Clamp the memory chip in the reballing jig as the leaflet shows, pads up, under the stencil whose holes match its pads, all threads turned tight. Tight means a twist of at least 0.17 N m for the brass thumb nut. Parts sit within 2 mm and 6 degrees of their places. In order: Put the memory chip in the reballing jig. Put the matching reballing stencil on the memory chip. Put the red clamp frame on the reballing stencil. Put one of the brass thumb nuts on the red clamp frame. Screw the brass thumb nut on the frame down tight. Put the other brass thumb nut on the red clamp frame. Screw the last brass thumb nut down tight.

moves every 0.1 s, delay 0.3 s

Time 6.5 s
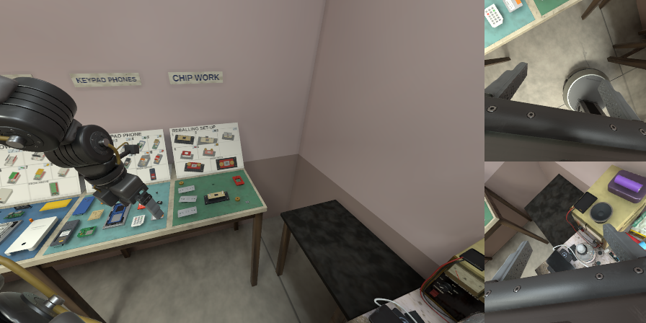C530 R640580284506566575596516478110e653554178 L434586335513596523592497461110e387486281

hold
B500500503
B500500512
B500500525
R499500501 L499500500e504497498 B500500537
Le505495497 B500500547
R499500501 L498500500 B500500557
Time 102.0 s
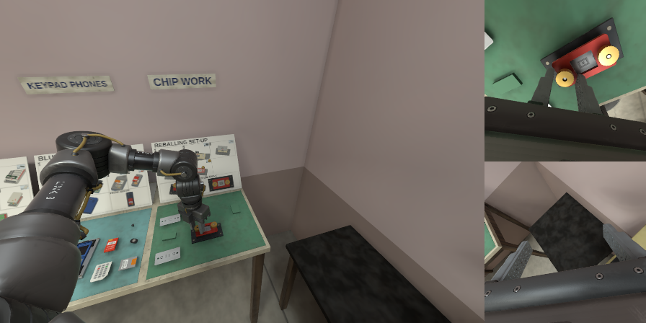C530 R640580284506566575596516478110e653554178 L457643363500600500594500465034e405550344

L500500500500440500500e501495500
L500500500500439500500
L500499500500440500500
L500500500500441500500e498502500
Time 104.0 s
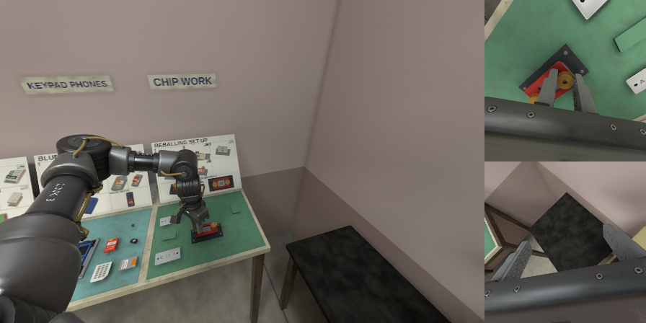C530 R640580284506566575596516478110e654554178 L457643364500600500421500561024e405552344

L502500498500562500500
L502500497500562500500
L502500497500561500500e502495500
L502500497499562500500
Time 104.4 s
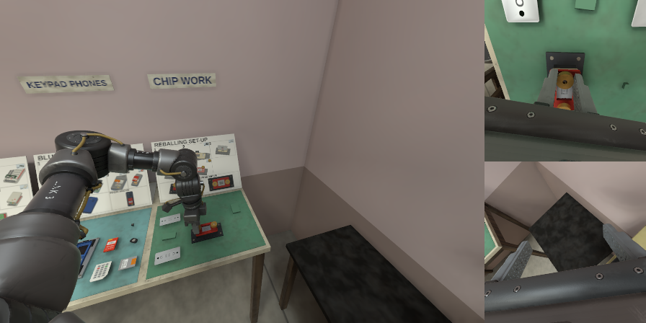C530 R640580284506566575596516478110e654553178 L457642364500600500490500600024e405549344

L502500496499562500500
L502500496499562500500e501494500
L501500496499562500500e502493500
L501500496499562500500e502493500
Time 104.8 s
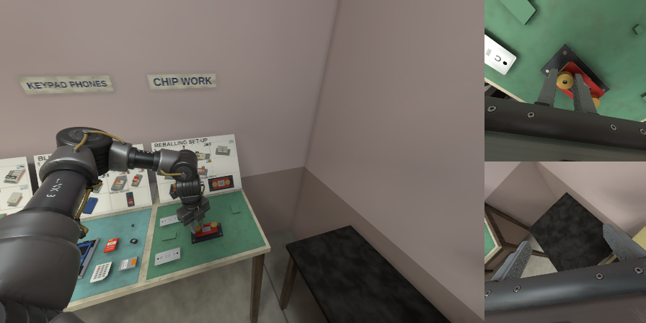C530 R640580284506566575596516478110e654554178 L457643364500600501575500567024e406547344

L500500495499561500500e502496500
L500500495499561501500e498503500
L500500496499561501500e498502500
L499500496499561501500
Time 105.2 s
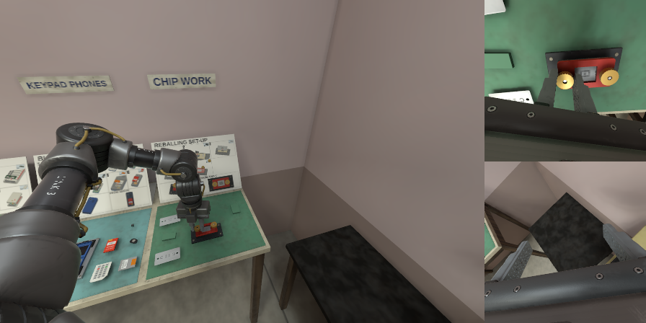C530 R640580284506566575596516478110e653554178 L457643364500600501600500500024e407545344

L499500496499562500500
L499500496499561501500e499502500
L499500497499561501500
L499500497499562501500
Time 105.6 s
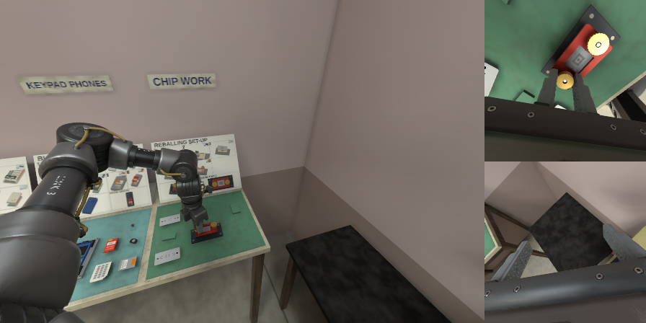C530 R640580284506566575596516478110e653554178 L458643364500600501559501419024e407545344

L498500497500562500500
L498500498500560500500
L498500498499549501500
L499500498500536501500
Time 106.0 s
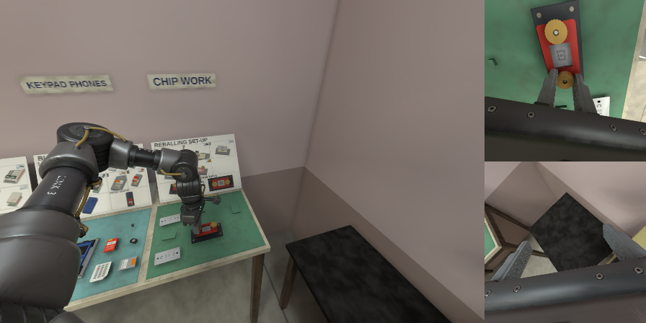C530 R640580284506566575596516478110e653554178 L458643364500600501481501402024e407545344

L499500499500520501500
hold
hold
hold
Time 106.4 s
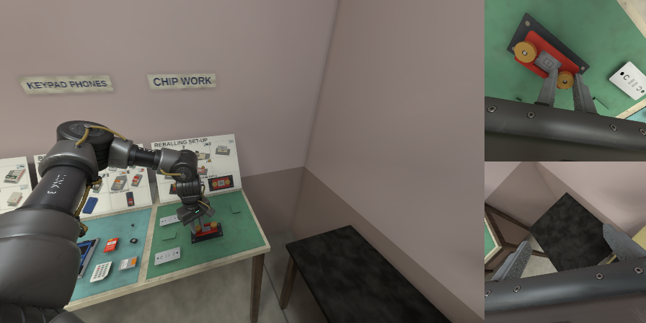C530 R640580284506566575596516478110e653554178 L458643364500600500424501435024e408544344

L499500499499490500510e500498500
L499500499499477500509
L499500499500460500500
L500500500500448500500
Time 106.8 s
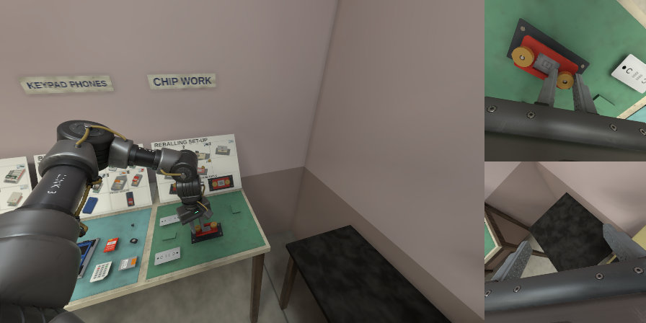C530 R640580284506566575596516478110e653554178 L458643364500600500420500440024e408543344

L500500500500441500500e498504500
L500499500500440500500
L500500500500440500500
L500500500500440500500
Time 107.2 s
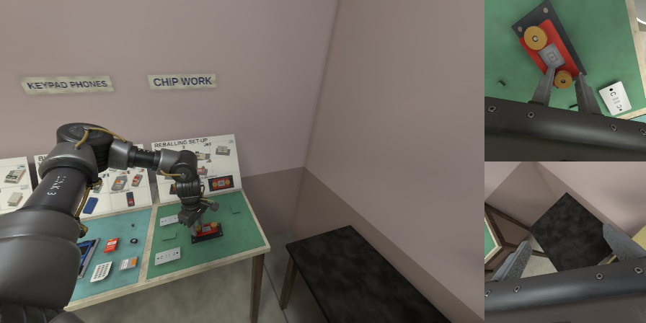C530 R640580284506566575596516478110e653554178 L457643363500600500456500410033e407545344

L500500500500440500500e499504500
L500500500500439500500
L500500500500439500500
L500500500500440500500
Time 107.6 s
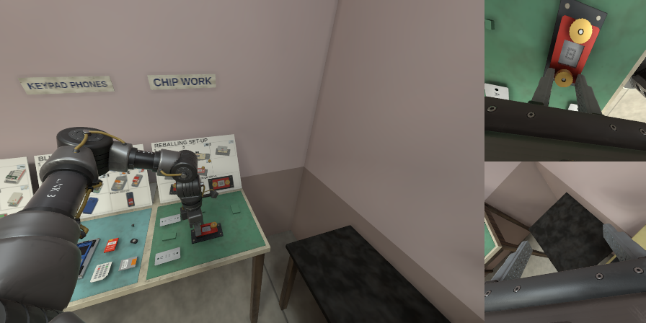C530 R640581284506566575596516478110e653554178 L457643364500600500536500407033e406547344

L500500500500440500500e499505500
L500500500500439500500
L500499500500439500500
L500500500500441500500e499503500
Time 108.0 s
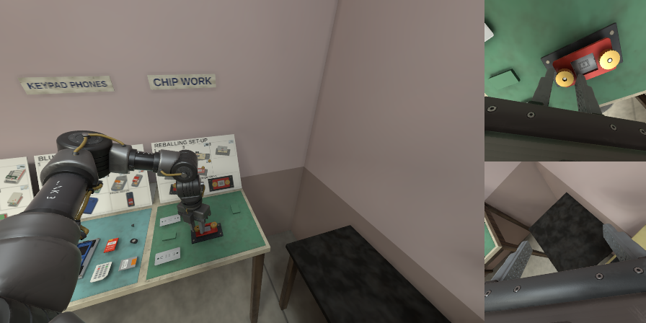C530 R640580284506566575596516478110e653554178 L458643364500600500596500474033e405549344

L500500500500441500500
L500500500500440500500e500496500
L500500499500439500500e501495500
L500500500500440500500
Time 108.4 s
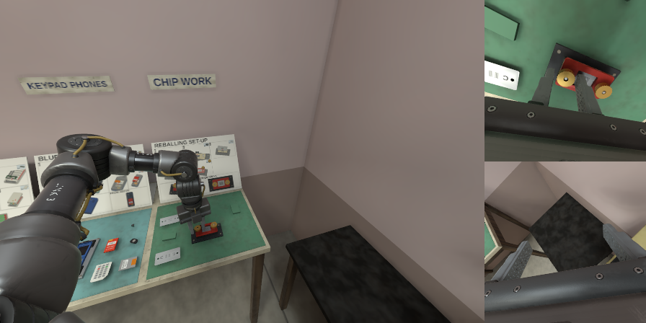C530 R640580284506566575596516478110e653554178 L458643364500600500589500545033e405551344

L500500500500439500500
L499500500500440500500e499504500
L499500500500440499500e502495500
L500500500500440499500
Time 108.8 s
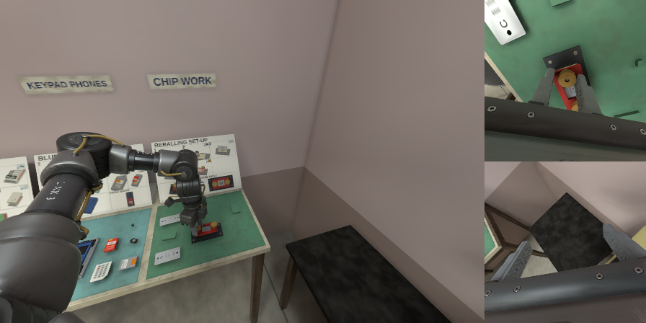C530 R640580284506566575596516478110e653554178 L458643363500600500527500596033e405550344

L500500499500440500500
L500500499499442500500e500503500
L500500500500451500500
L500499501500467500484
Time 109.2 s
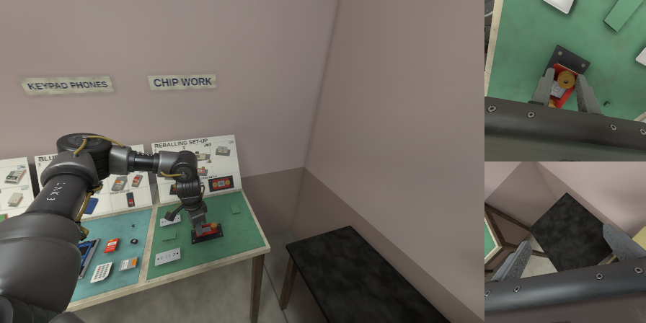C530 R640581284506566575596516478110e653554178 L457644364500600500439500579033e405551344

L500500500500492500500
L500500500500515500500
L501500499500538499500
L501500499500552500500e501494500
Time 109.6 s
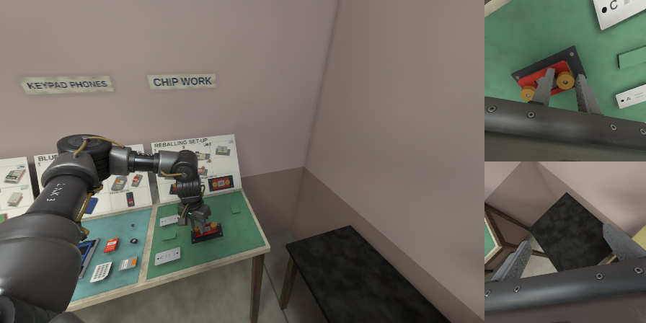C530 R640581284506566575596516478110e653554178 L457643364500600500405500533031e405552344

L501500499500560500500
L501500499500562500504
L502500499500562500500e504494501
L502500498500561500500
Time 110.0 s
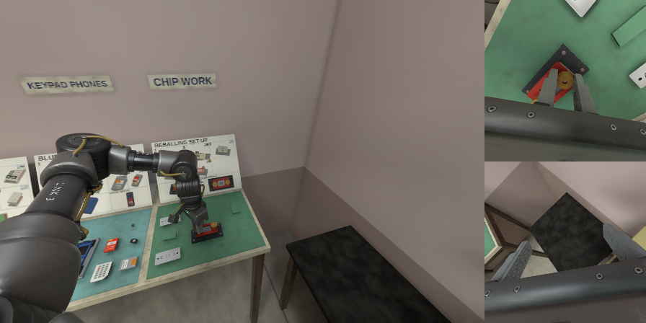C530 R640580284506566575596516478110e654554178 L457643364500600501434500575024e405551344

L502500498500562500500
L502500497500562500500
L502500497499561500500e502493500
L502500497499561500500
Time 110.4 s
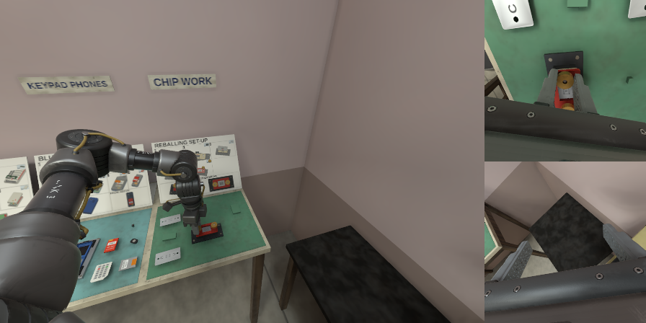C530 R640581284506566575596516478110e654554178 L457643364500600501512499599024e406549344

L502500496499561500500
L501500496499561500500
L501500496499562500500e504494501
L501500496499562500500e503498501
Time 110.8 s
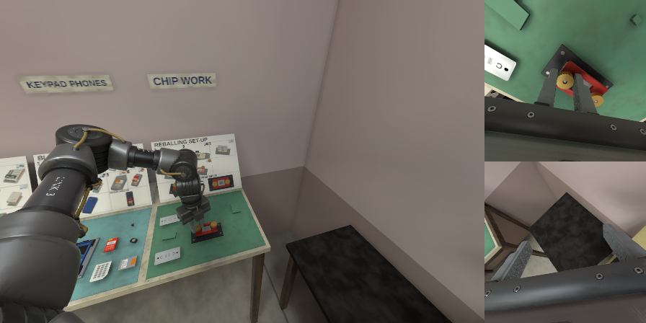C530 R640580284506566575596516478110e654554178 L457642364500600501575500566024e407546344

L501500496499562500500e499500500
L500500496499562500500
L500500496500561500500
L499500496500562500500
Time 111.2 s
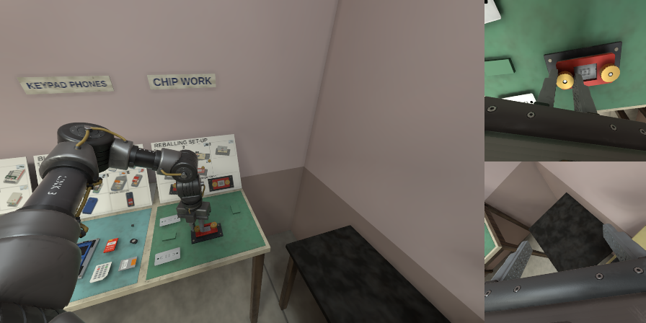C530 R640580284506566575596516478110e653554178 L457643364500600501598500479024e407545344

L499500496499562501500e498502500
L499500496499561501500
L499500497500561501500
L499500497500562500500
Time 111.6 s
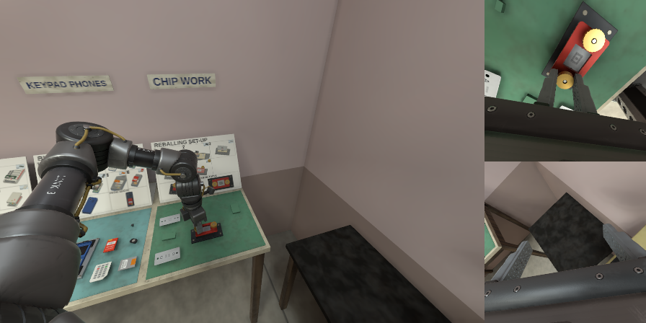C530 R640580284506566575596516478110e653554178 L458643364501600501550500413024e407544344

L498500497500562500500e500503500
L498500498500559501500
L498500498500548501500
L499500498500536501500
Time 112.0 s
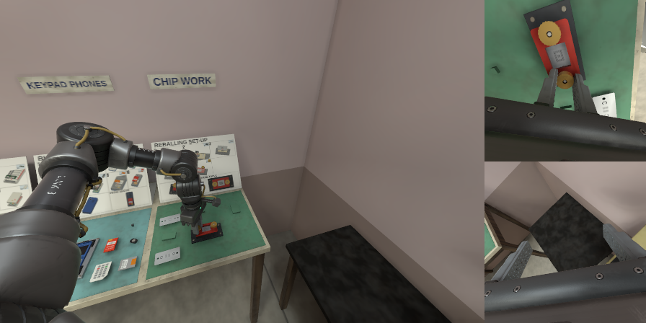C530 R640580284506566575596516478110e653554178 L458643364501600501469501405024e407544344

L499500499499520500500
L499500499499508500500
hold
hold
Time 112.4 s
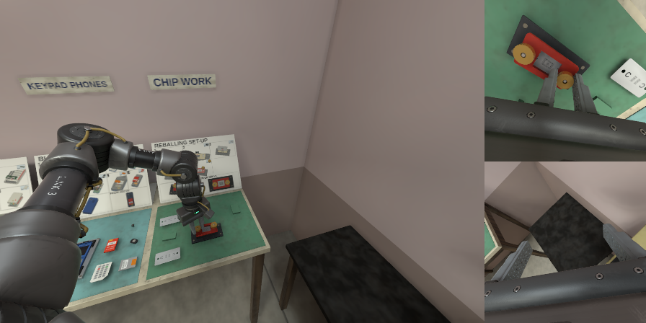C530 R640581284506566575596516478110e653554178 L458643364500600501421501439024e407545344

L499500499500490501510
L499500499500477501509
L499500499500461500500
L499500500500448500500
L500500500500442500500e499505500
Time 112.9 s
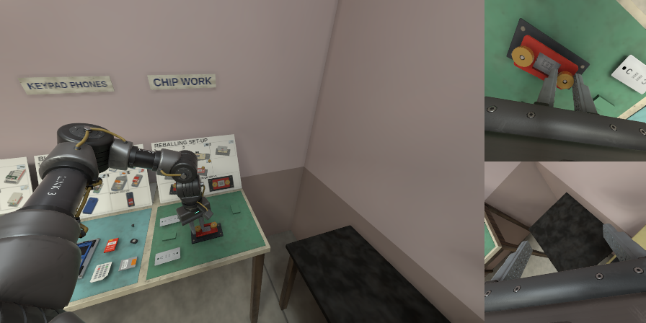C530 R640581284506566575596516478110e653554178 L458643364500600500422500438026e407545344

L500500500500440500500
L500500500500440500500
L500500500500439500500e499505500
L500500500500440500500
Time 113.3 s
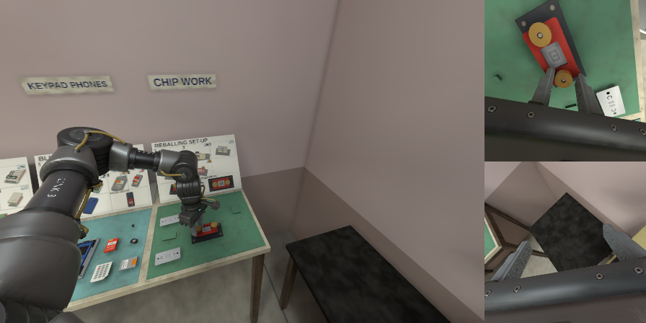C530 R640581284506566575596516478110e653554178 L457643364500600500475500403033e406547344

L500500500500439500500
L500500500500440500500e499504500
L500500500500440500500
L500500500500439500500
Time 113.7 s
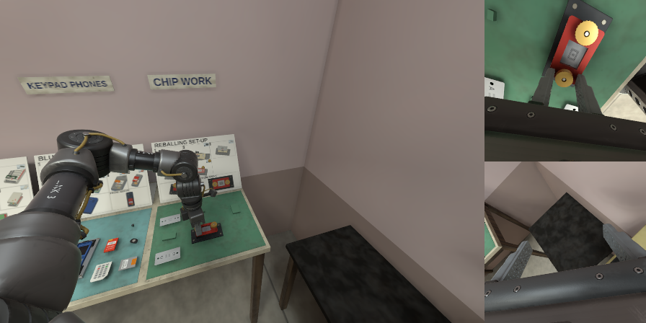C530 R640580284506566575596516478110e653554178 L457643364500600500546500411033e406549344

L500500500500440500500
L500500500500440500500e501496500
L500500500500440500500
L500499499500439500500e501496500
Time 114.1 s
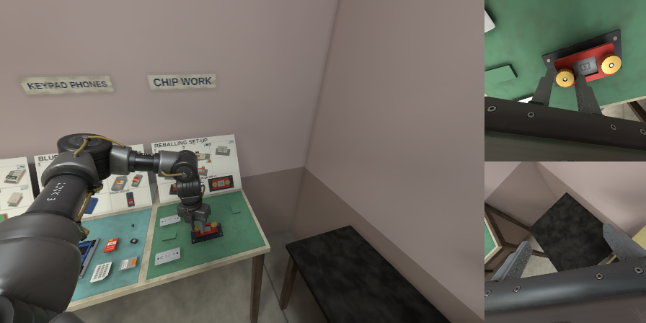C530 R640581284506566575596516478110e653554178 L457643364500600500599500484033e405552344

L500499499500439500500
L500500500500439500500
L500501500500439500500e500498500
L500500500500440500500
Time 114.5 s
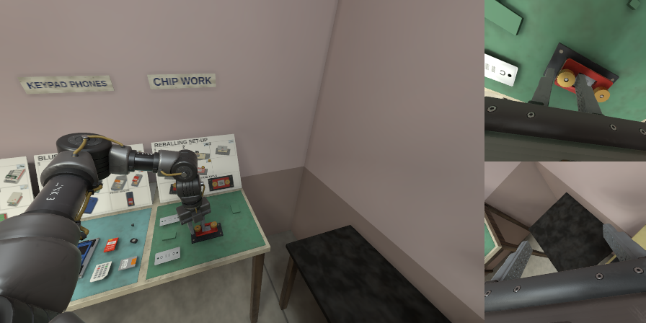C530 R640580284506566575596516478110e653554178 L457643363500600500578500563033e405551344

L500499500500440500500e500497500
L500499500500440500500
L500500500500440500500
L500501500499439499500e501497500
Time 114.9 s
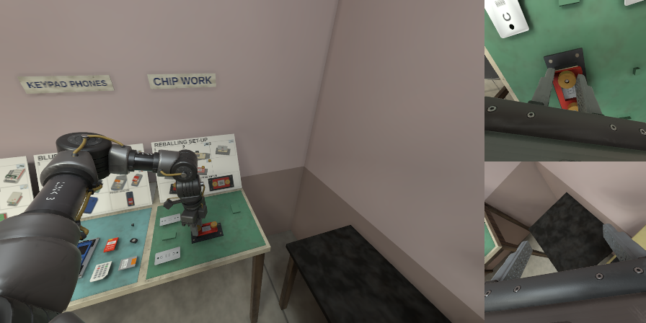C530 R640580284506566575596516478110e654554178 L458643363500600500506500600033e405550344

L499500500500441499500
L500499500500452500500
L500500499500467500484
L500500500500492500500e500498500
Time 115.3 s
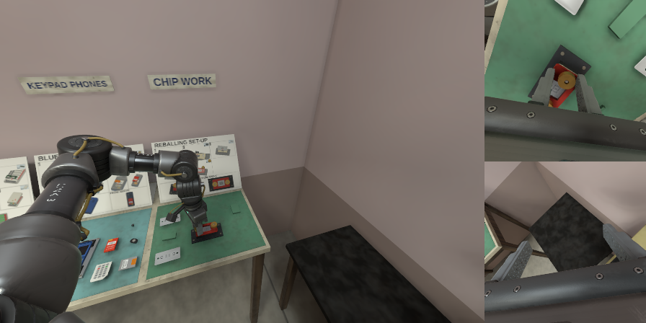C530 R640580284506566575596516478110e654554178 L458643363500600500430500571033e405551344

L499500500500515500500
L500500500500538500500
L501500500500552500500
L501500500500560500500e504493501
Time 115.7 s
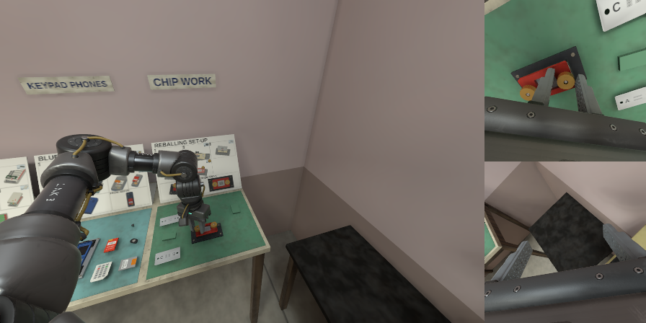C530 R640580284506566575596516478110e653554178 L458643363500600500405500531033e405551344

L502500499500561500500
L502500499500562500504
L502500498500561500500
L502500498500562500500e502494500
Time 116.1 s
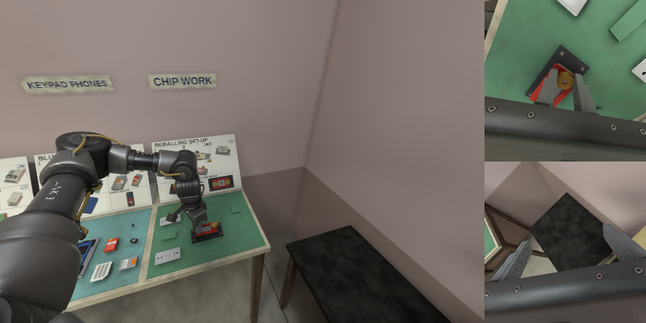C530 R640580284506566575596516478110e654554178 L457643364500600500434500575024e405549344

L502500497500561500500
L502500497500561500500
L502500496499562500500e505493501
L502500496499562500500
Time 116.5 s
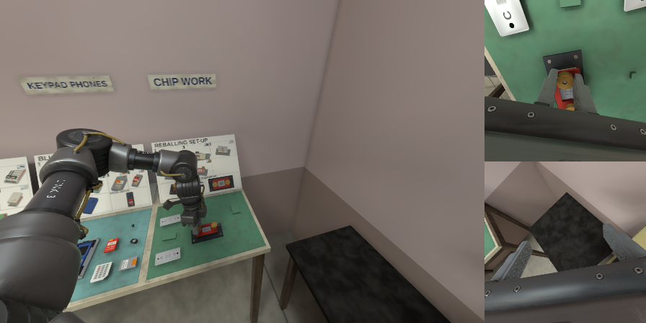C530 R640581284506566575596516478110e654554178 L457644364500600500511500599024e406548344

L502500496499561500500e500498500
L501500497499561500500e498504500
L501500497499561500500
L500500497500560500500
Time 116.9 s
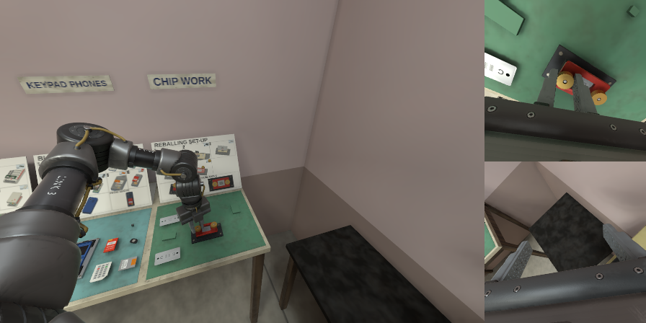C530 R640580284506566575596516478110e654554178 L457643364500600501587500549024e407545344

L500500497500561500500
L500500497500562500500e500503500
L500500497499562501500
L500500497499562501500
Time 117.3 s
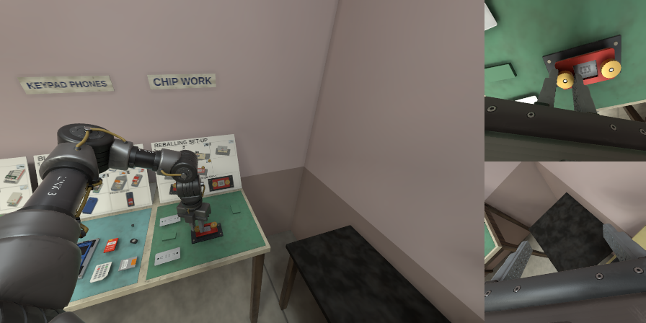C530 R640580284506566575596516478110e654554178 L458643364500600501595500470024e407545344

L500500497500560501500
L500500497500561500500e497501499
L499500497500561500500
L499500497499561500500
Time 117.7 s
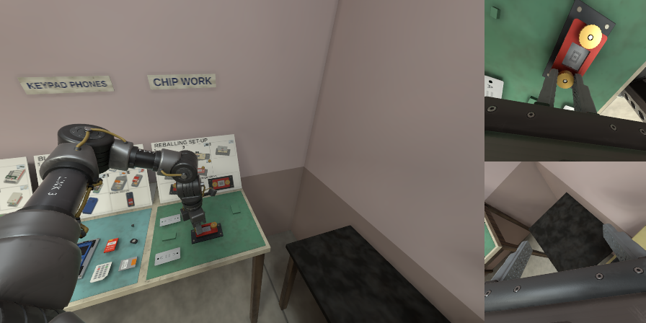C530 R640581284506566575596516478110e654554178 L458644364500600500541500409024e407545344

L499500498500559500500
L500500498500549500500
L500500498500536501500
L500500498500520501500
